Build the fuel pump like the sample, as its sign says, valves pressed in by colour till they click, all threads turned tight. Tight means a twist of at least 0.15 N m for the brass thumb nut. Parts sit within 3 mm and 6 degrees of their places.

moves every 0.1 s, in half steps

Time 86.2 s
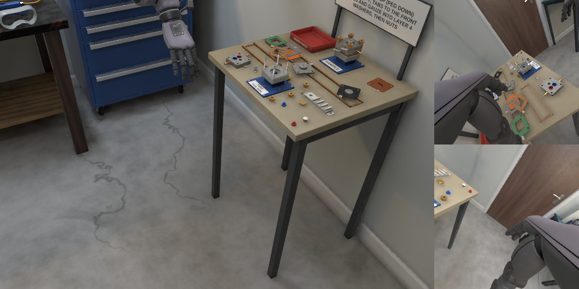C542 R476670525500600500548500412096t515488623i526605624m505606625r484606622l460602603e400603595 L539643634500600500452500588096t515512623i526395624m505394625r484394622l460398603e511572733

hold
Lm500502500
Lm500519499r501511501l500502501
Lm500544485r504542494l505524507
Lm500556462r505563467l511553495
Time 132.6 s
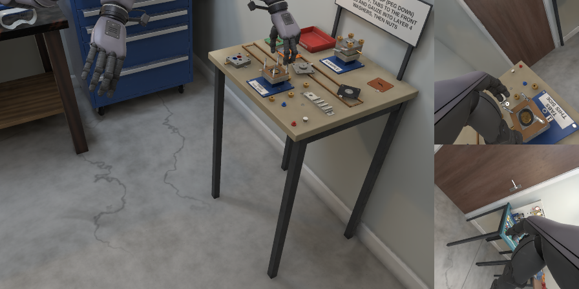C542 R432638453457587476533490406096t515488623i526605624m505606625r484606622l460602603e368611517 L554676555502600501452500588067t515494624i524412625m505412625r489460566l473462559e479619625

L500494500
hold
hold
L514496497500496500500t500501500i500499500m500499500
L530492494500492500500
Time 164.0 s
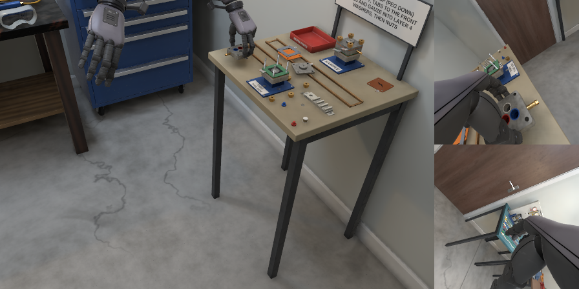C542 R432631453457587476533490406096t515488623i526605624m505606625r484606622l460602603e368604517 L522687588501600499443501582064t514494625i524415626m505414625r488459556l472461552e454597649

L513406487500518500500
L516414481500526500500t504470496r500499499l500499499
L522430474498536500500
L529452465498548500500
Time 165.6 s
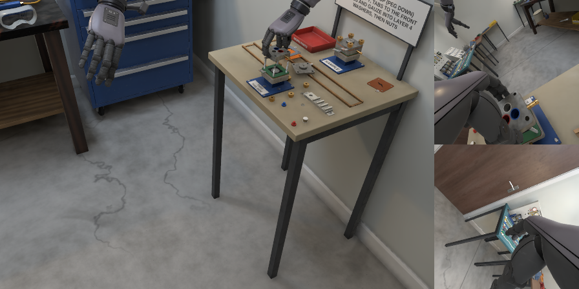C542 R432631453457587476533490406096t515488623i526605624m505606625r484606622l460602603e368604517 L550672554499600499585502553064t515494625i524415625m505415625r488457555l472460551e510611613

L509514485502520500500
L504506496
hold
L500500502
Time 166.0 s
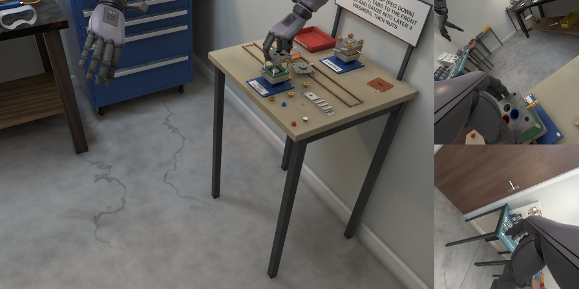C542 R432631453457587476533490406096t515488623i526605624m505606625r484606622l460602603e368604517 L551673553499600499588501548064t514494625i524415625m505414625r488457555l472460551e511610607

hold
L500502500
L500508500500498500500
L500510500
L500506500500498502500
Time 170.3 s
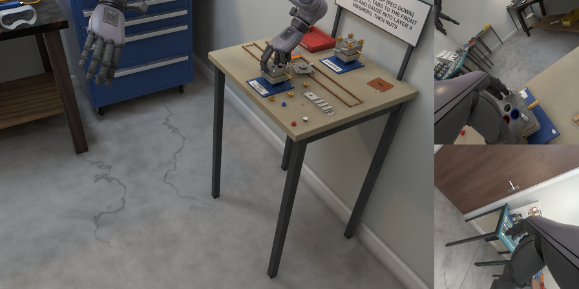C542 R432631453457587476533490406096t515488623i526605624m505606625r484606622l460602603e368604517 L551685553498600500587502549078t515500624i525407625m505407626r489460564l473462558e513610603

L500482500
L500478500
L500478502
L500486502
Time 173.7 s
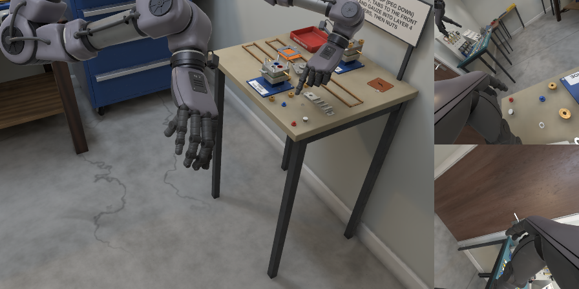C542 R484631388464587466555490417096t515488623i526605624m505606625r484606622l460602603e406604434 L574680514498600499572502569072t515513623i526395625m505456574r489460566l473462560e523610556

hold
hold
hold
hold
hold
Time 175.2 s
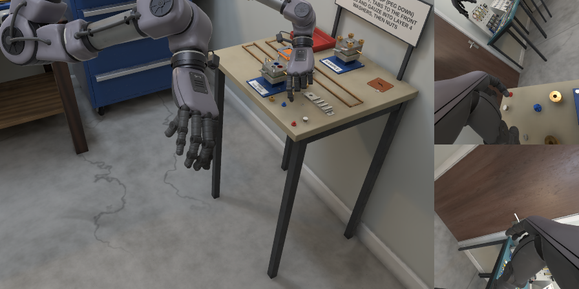C542 R484631388464587466556490417096t515488623i526605624m505606625r484606622l460602603e407603433 L563689519523596484531508595037t515487613i524415621m505456574r489460566l473462560e499611576

L477516508489472483500t500490493i499510486
L492508503495486490500t500490497i499510490
Lt500490499i499509495
Lt500489500i499510499
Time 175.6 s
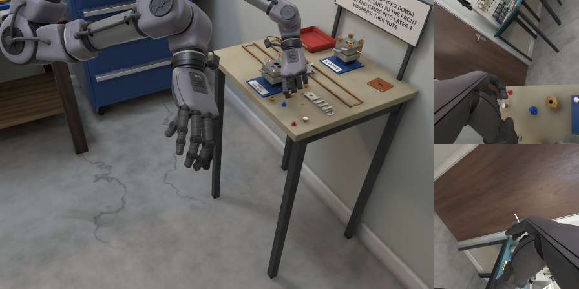C542 R484631388464587466556490417096t515488623i526605624m505606625r484606622l460602603e407604433 L562691520530594483523510597021t515477608i523426610m505456574r489460566l473462560e491609579

Li499511500
Lt500500501i500503500
Lt501502499i500503498m500500499r500500499l500500499
Lt500508500i500501500m500501500r500500501l500501500
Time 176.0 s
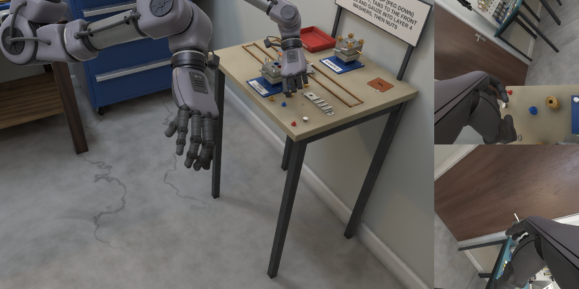C542 R484631388464587466556490417096t515488623i526605624m505606625r484606622l460602603e407604433 L562691520530594483523510597012t516472608i523434609m505456574r489460566l473462559e491609579

Lt500503499i500504500m500501500r500500501
Lt500498500i500504501m500500501
hold
Lt500496500m500499500r500500499
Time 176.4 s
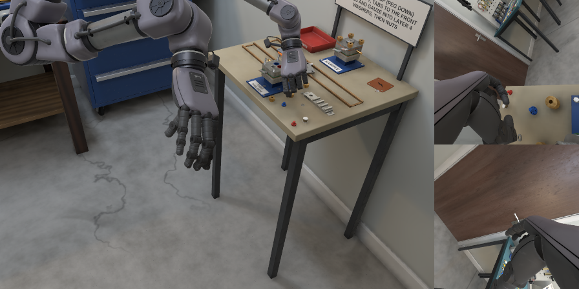C542 R484631388464587466556490417096t515488623i526605624m505606625r484606622l460602603e407604433 L562691520530594483523510597009t516471608i522438610m505456575r489460567l473463560e491609579

Lt500499500
Lt500494498i499507497m500500498r500500498l500499498
Lt499500500i500499500m500501500r500501500l500499500
Lt499500500i500499500r500500501
Lt500501501m500500501r500500501l500500501
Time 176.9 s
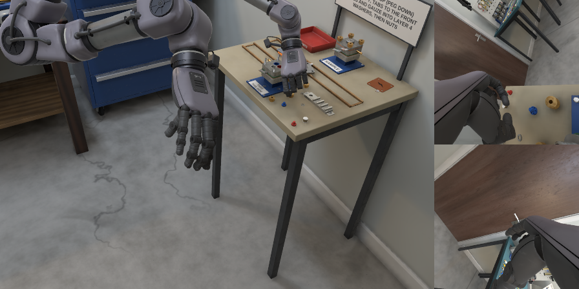C542 R484631388464587466556490417096t515488623i526605624m505606625r484606622l460602603e407604433 L562691520530594483523510597006t515469608i522440609m505457574r489460566l473462559e491609579

Li500499501
hold
Lt500499500
hold
L498502502
L492512503
L486526503
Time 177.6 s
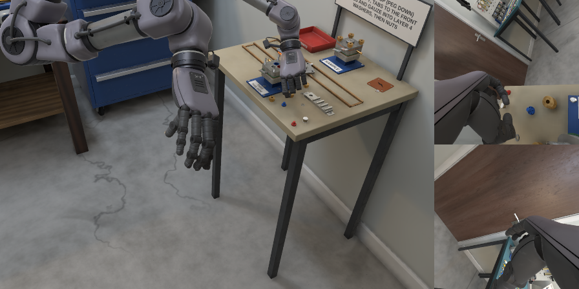C542 R484631388464587466556490417096t515488623i526605624m505606625r484606622l460602603e407604433 L561692520530594483523510597006t515469608i522439610m505457575r489460566l473462559e490609579

L480538504
L480544504
L486538503
L496524500
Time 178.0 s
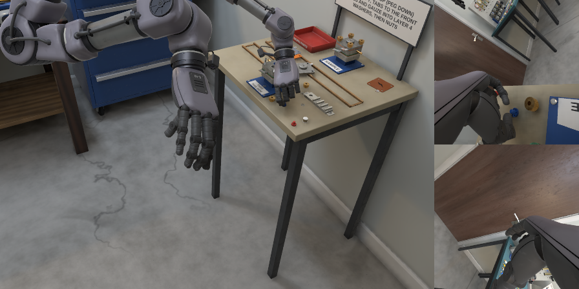C542 R484631388464587466556490417096t515488623i526605624m505606625r484606622l460602603e407604433 L557700520530594483523510597006t515469608i522439610m505457575r489460566l473462559e490610577

L500512500
hold
L498500500
hold
Lt500499500i500502500
Lt500495500i500505500
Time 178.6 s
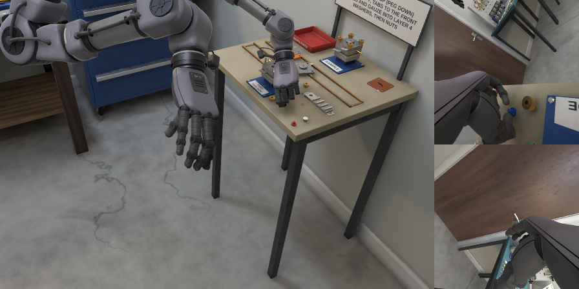C542 R484631388464587466556490417096t515488623i526605624m505606625r484606622l460602603e407604433 L557701521530594483523510597006t516468608i522439610m505457575r489460566l473462559e491610576

hold
Li500505500
Lt500497500i500505500
Li500505500
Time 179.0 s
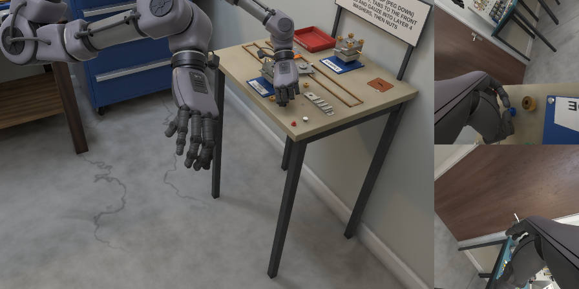C542 R484631388464587466556490417096t515488623i526605624m505606625r484606622l460602603e407604433 L557701521530594483523510597000t516464608i522445610m505457575r489460566l473462559e491610576

Lt500497500i500505499
Lt501499499i500503498
Lt501493496i499507495m500500497r500500498l500500498
Lt502488493i499511492r500500497
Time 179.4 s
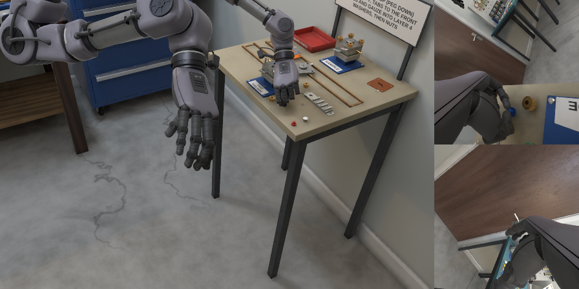C542 R484631388464587466556490417096t515488623i526605624m505606625r484606622l460602603e407604433 L557701521530594483523510597000t515464609i521447610m505456574r489460566l473462559e491610576

Lt502486492i499512491m500500497l500500497
Lt503485492i499514491m500500497r500500497
Lm500500497r500500497l500500498
Lm500500497l500500498
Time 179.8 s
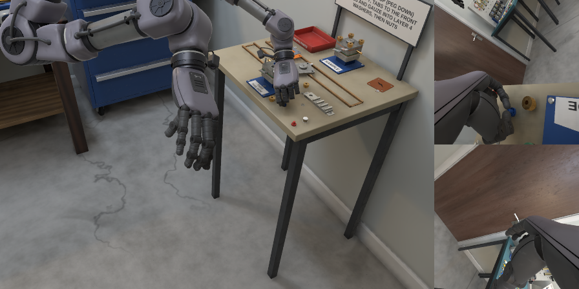C542 R484631388464587466556490417096t515488623i526605624m505606625r484606622l460602603e407604433 L557701521530594483523510597000t515464609i521447610m505456570r489460562l473462556e491610576

Lm500500497r500500497l500500498
L500500500
L500492500m500500497r500499497l500499498
L500482502
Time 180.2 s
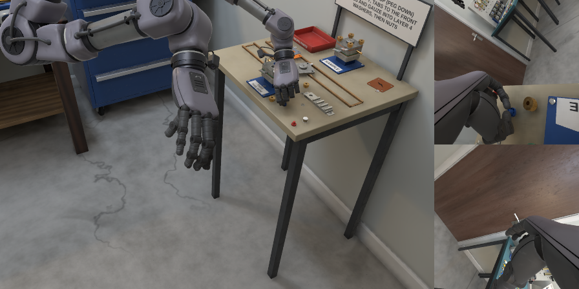C542 R484631388464587466556490417096t515488623i526605624m505606625r484606622l460602603e407604433 L557700521530594483523510597000t515464609i521447610m505456566r488459558l473462554e490610576

L500468506500498500500m500500497r500499498l500499498
L499452510500494500500
L496434526500486500500
L496424543500478500500m500499499r500499499l500499499
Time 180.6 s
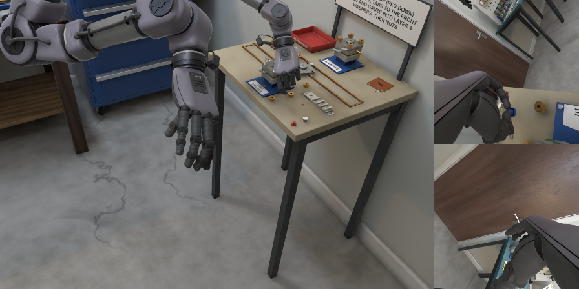C542 R484631388464587466556490417096t515488623i526605624m505606625r484606622l460602603e407604433 L557691523530594485518510598000t515464609i521447610m505456564r488459557l473461552e485607583

L495424557500472498500
L493436565500468498500
L491458579498460500500
L490482591498454500500
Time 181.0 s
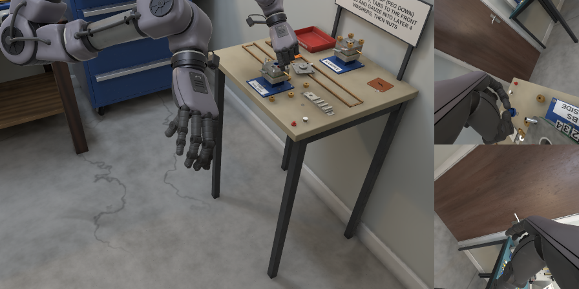C542 R484631388464587466556490417096t515488623i526605624m505606625r484606622l460602603e407603433 L555677540533594494491510599000t515464609i521447610m505455563r488458556l472460551e477597599

L490496591500456498500
L491500583502458498500
L493502561502468498500
L497502538500480498500
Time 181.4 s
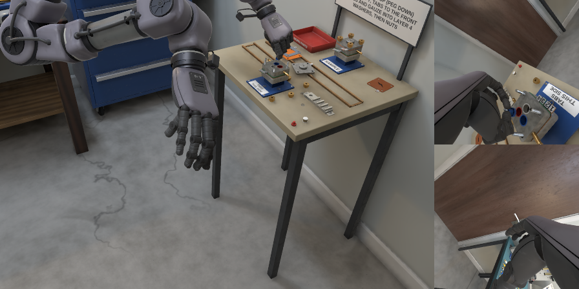C542 R484631388464587466556490417096t515488623i526605624m505606625r484606622l460602603e407603433 L553677555534594502465510593000t515464609i521448610m505455563r488458556l472460551e471589608

L499502518
L501500508502496500500
hold
hold
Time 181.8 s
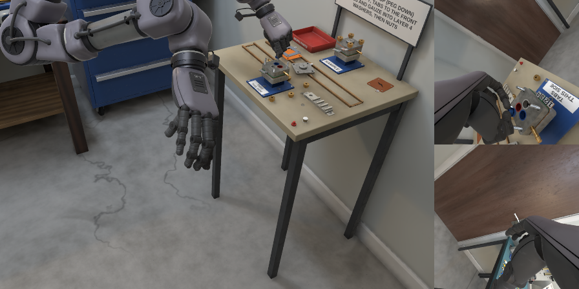C542 R484631388464587466556490417096t515488623i526605624m505606625r484606622l460602603e407604433 L553677556534594504463510592000t515464609i521448610m505455563r488458556l472460551e470588608

L500510500
L500518500
L500524498
L500522500
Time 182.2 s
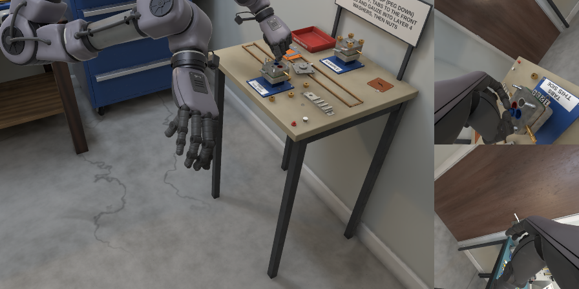C542 R484631388464587466556490417096t515488623i526605624m505606625r484606622l460602603e407604433 L553681556534594504463510592000t515464609i521448610m505455563r488458556l472460551e470589607

L500518500
L500510500
L500504500
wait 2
L500502500
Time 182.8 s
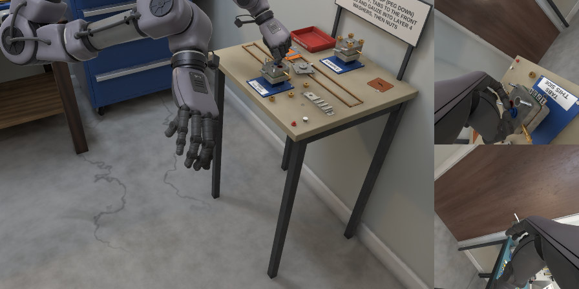C542 R484631388464587466556490417096t515488623i526605624m505606625r484606622l460602603e407604433 L553683556534594504463510592000t515464609i521448610m505455563r488458556l472460551e471591605

Lt504484490i499513491r500499499
L502502502498500500500
L502504502
hold
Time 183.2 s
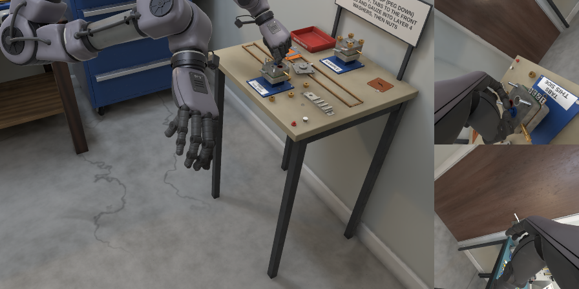C542 R484631388464587466556490417096t515488623i526605624m505606625r484606622l460602603e407604433 L553683557534594503463510592000t515464609i521447610m505455563r488457555l472460551e472591606

L500504498
L500506498
L500506498
L498506498
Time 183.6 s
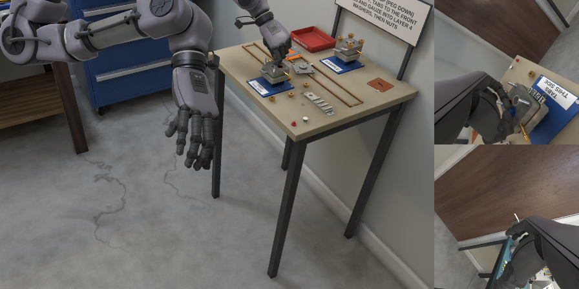C542 R484631388464587466556490417096t515488623i526605624m505606625r484606622l460602603e407604433 L553684557534594503463510592000t515464609i521447610m505455563r488457555l472460551e472591605

L498508500
L500510500
L500510500
hold
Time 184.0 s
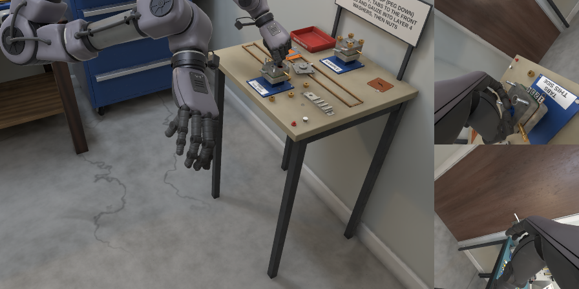C542 R484631388464587466556490417096t515488623i526605624m505606625r484606622l460602603e407604433 L554685557534594503463510592000t515464608i521447610m505455563r488457555l472460551e472591605

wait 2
Lt502492496i500507496
Lt500500501i500501500
Lt500501500i500499500
L498506500t500501500
Lt500502500i500498500
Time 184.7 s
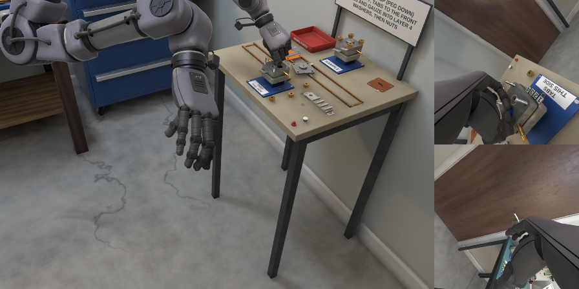C542 R484631388464587466556490417096t515488623i526605624m505606625r484606622l460602603e407604433 L553685556534594503463510592000t515464609i521447610m505455563r488457555l472460551e472592604

Li500498500
Lt501506500i501493500m500500501r500500501
Lt501508500i501489500m500501505r500502505l500501504
Lt501508500i501490500m500502507r500501505l501502505
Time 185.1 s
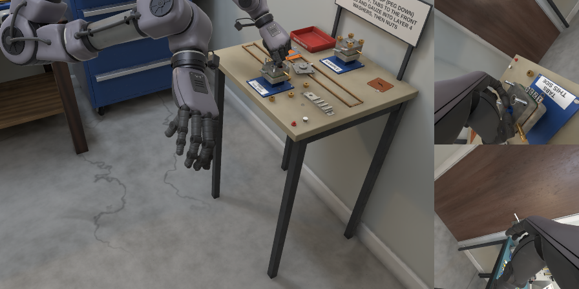C542 R484631388464587466556490417096t515488623i526605624m505606625r484606622l460602603e407604433 L553685557534594503463510592006t515469608i522441609m505456565r488457557l472460552e472592604

Lt501506500i501493500m500501507r500501505l501502506
Lt500501501i500501500m500500507r500502507l500501505
Lt501497500i500504499m500499504r500502505
Lt501491498i499509496m500499500r500501501l500500499
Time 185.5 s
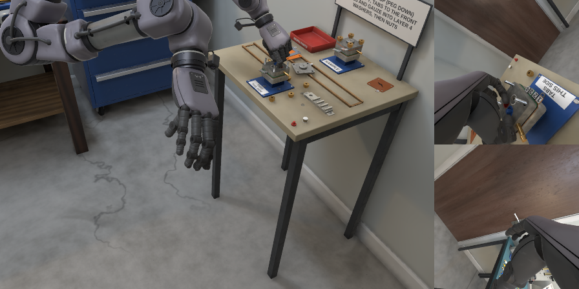C542 R484631388464587466556490417096t515488623i526605624m505606625r484606622l460602603e407604433 L553685557534594503463510592010t515472608i522437609m505457573r489460565l473462559e472592604

Lt502486496i499512494m500500497r500500497
L500496498t501487496i499511495
L500486500m500500497r500500497l500500498
L502478498t499508503i501491506m500500503r500500504l500500503
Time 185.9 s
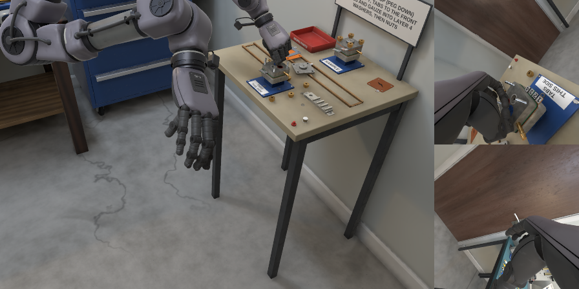C542 R484631388464587466556490417096t515488623i526605624m505606625r484606622l460602603e407604433 L553684557534594503463510592000t516460605i521448604m505457570r489460562l473462557e471591605

L502476498m500500504l500500503
L500482500t499509503
L500490500i500497501
hold
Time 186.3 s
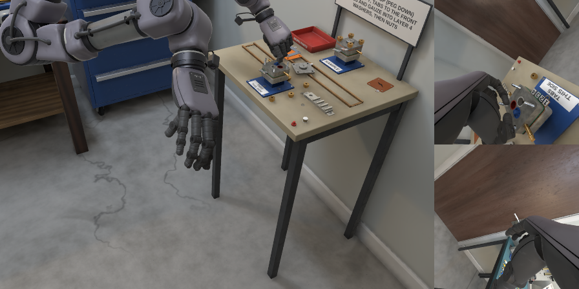C542 R484631388464587466556490417096t515488623i526605624m505606625r484606622l460602603e407604433 L553681556534594503463510592006t515469608i522439610m505457574r489460566l473462559e471590607

hold
hold
L501498490500506500500t500499500
L504494474500510500500
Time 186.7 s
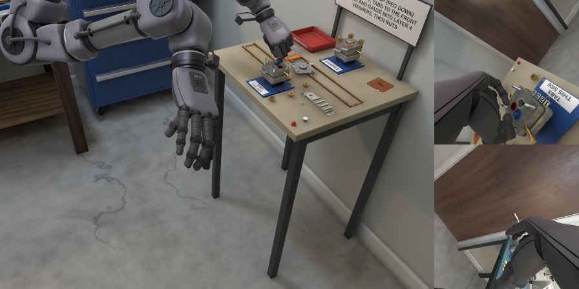C542 R484631388464587466556490417096t515488623i526605624m505606625r484606622l460602603e407604433 L553680555534594502465510593007t515469608i522439610m505457574r489460566l473462559e471590607

L510488449500518500500
L514484427500526500500
L519482410500532500500
L520484402500536500500
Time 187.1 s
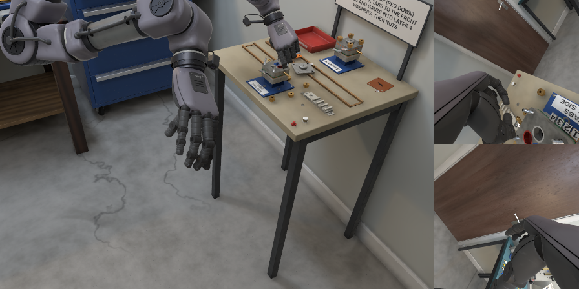C542 R484631388464587466556490417096t515488623i526605624m505606625r484606622l460602603e407604433 L557677539534594496484510598006t515468608i522439610m505457574r489460566l473462559e474596600

L521490396500538500500
L522496398500538502500
L520506402500536502500
L518516402498536502500
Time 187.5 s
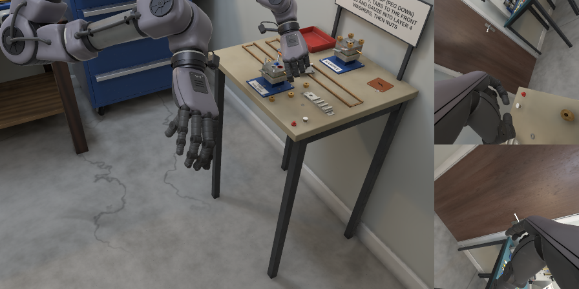C542 R484631388464587465556490417096t515488623i526605624m505606625r484606622l460602603e407604434 L561677518532594488511509599006t515468608i522439610m505457574r489460566l473462559e481607583

L518530406498534500500
L519542412500532500500
L516550422500528502500
L514548431500524502500
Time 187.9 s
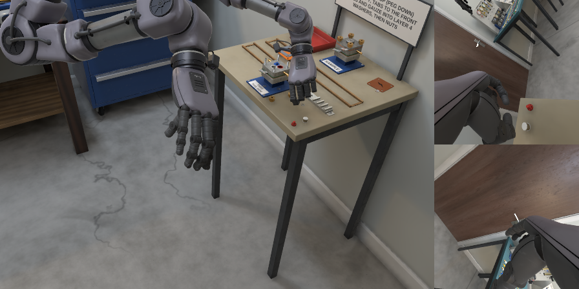C542 R484631388464587465556490417096t515488623i526605624m505606625r484606622l460602603e407604434 L565686499528594480533510594006t515468608i522439610m505457574r489460566l473462560e492613563

L510536451500518500500
L505524469500512500500
L501512488
hold
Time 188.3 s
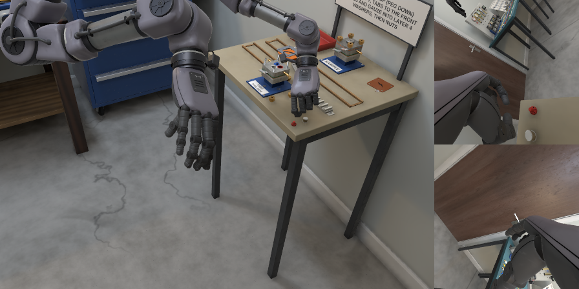C542 R484631388464587466556490417096t515488623i526605624m505606625r484606622l460602603e407604433 L566691493526594478540510591006t515468608i522439610m505457574r489460566l473462560e499614555

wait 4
L500500502
hold
hold
hold
L494512502
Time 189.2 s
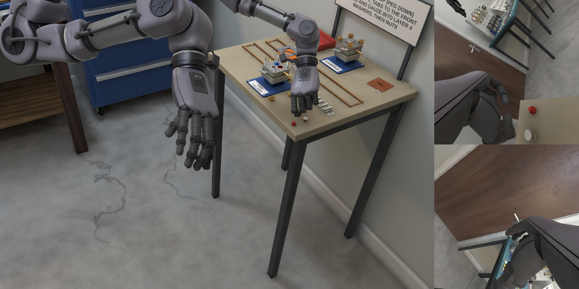C542 R484631388464587466556490417096t515488623i526605624m505606625r484606622l460602603e407604433 L566691494526594478539510591006t515468608i522439610m505457574r489460566l473462560e499614555

L486526505
L481540508
L479546508
L486536505
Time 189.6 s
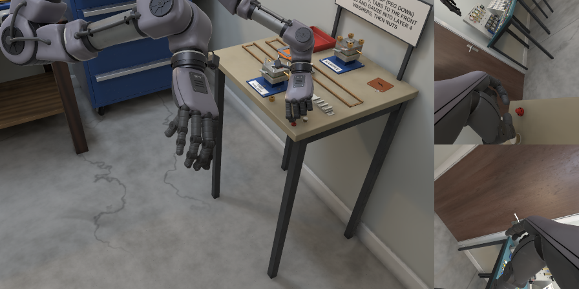C542 R484631388464587466556490417096t515488623i526605624m505606625r484606622l460602603e407604433 L562698495526594478539510591006t515468608i522439610m505457574r489460566l473462560e499614555

L496522502
L502510500
L500504500
hold
hold
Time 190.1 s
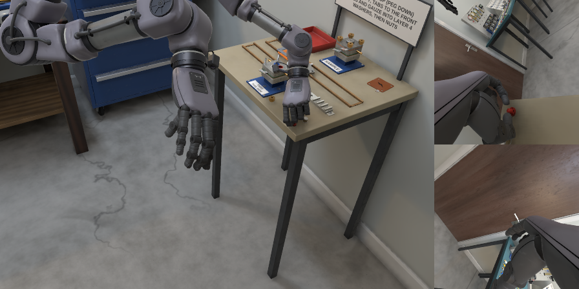C542 R484631388464587466556490417096t515488623i526605624m505606625r484606622l460602603e407604433 L562701495526594478539510591006t515468608i522439610m505457574r489460566l473462560e500614554

Lt500499500i500502500
Lt500496500i499505500
hold
Lt500496500i499505500
Lt500497500i499505500
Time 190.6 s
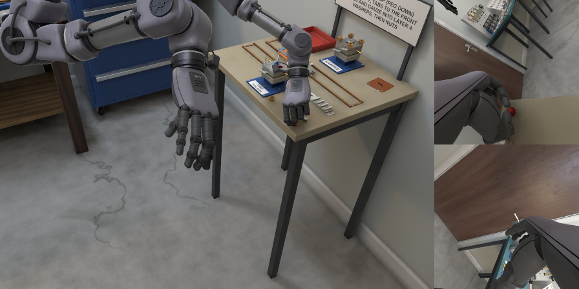C542 R484631388464587466556490417096t515488623i526605624m505606625r484606622l460602603e407604433 L562701495526594478539510591000t515465608i522444610m505457574r489460566l473462560e500614554

Li500505500
Lt500497500i500505499
L502500500t501499499i500503498
Lt501493496i499507495m500500498r500500498l500500498
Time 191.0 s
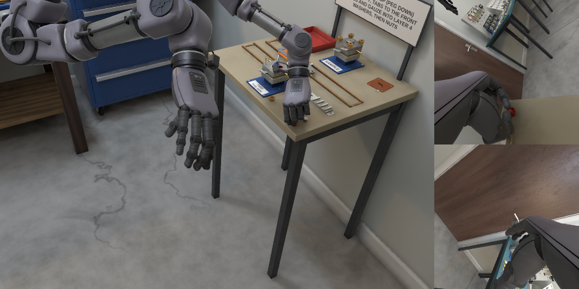C542 R484631388464587466556490417096t515488623i526605624m505606625r484606622l460602603e407604433 L562701495526594478539510591000t515464609i521447610m505457574r489460566l473462559e500614554

Lt502488493i499511491m500500497r500500497
Lt502486492i499512491m500500497l500500497
Lt503485492i499513491m500500497r500500497
Lm500500497r500500497l500500498
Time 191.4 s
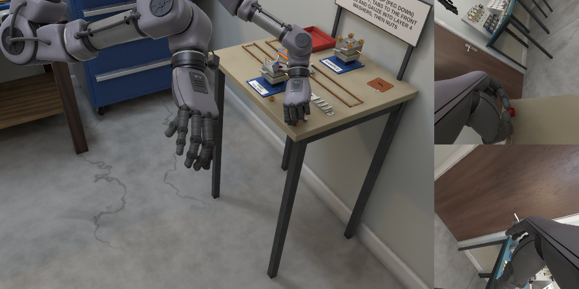C542 R484631388464587466556490417096t515488623i526605624m505606625r484606622l460602603e407604433 L562701495526594478539510591000t514464608i521447609m505456570r489460562l473462556e500614554

Lm500500497l500500498
Lm500500497r500500497l500500498
L500498500
L500490500t504485492m500500497r500499497l500499498
L498480502
